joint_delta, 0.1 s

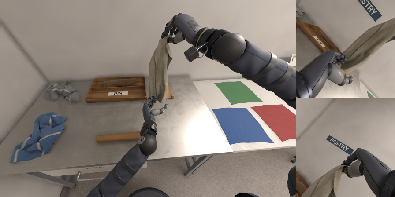R joints 80 57 -61 121 31 -39 59, 591 -121 1332, 72 40 -57, 50 28 82, 0, tips 17 38 125, 21 52 126, 8 48 126, -13 47 122, -28 49 109. L joints 8 0 -51 110 -52 -49 138, 508 -106 1057, 63 -77 -9, -77 -64 0, 55, tips 15 -12 125, 21 -82 126, 4 -82 125, -12 -83 122, -27 -84 109. Torso joints 769. Base. Head -6 46. Camera 130 -8 1481, 69 -7 -72, -10 -100 0

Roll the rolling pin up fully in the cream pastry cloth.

R501499500499501500499501t502531485i498482492m497491495r500500500l500500500 L534490490467508488513500t499501500i500500500m500500500r500501500l500500500 B500500500 E500501
